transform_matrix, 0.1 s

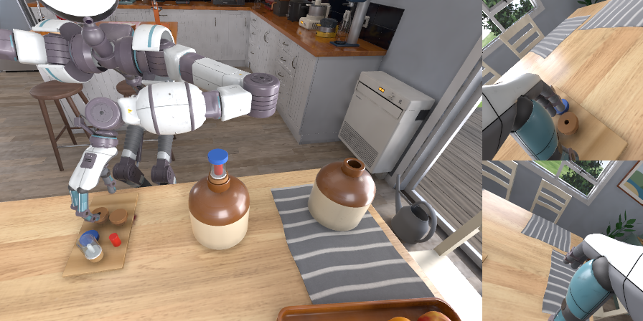R 670 -151 415, 0 0 -100, 100 0 0, 119, tips 21 -14 152, 30 130 154, 6 130 155. L 663 163 71, 0 -1 -100, -99 13 0, 77, tips 21 -9 153, 30 -106 155, 6 -106 154. Base. Camera 1079 570 604, -77 -2 -64, -5 100 4
right matrix: 0.000 1.000 0.000 0.670 1.000 0.000 0.000 -0.151 0.000 0.000 -1.000 0.415; gripper: 0.119; thumb: 0.021 -0.014 0.152; index: 0.030 0.130 0.154; middle: 0.006 0.130 0.155
left matrix: -0.132 -0.991 -0.004 0.663 -0.991 0.132 -0.009 0.163 0.009 0.003 -1.000 0.071; gripper: 0.077; thumb: 0.021 -0.009 0.153; index: 0.030 -0.106 0.155; middle: 0.006 -0.106 0.154
base: 0.000 0.000 0.000

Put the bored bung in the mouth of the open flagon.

right matrix: 0.001 1.000 0.000 0.670 1.000 -0.001 0.000 -0.152 0.000 0.000 -1.000 0.415
left matrix: -0.150 -0.989 -0.004 0.664 -0.989 0.150 -0.008 0.162 0.008 0.003 -1.000 0.072; gripper: 0.075; thumb: 0.021 -0.011 0.153; index: 0.030 -0.105 0.155; middle: 0.006 -0.105 0.154
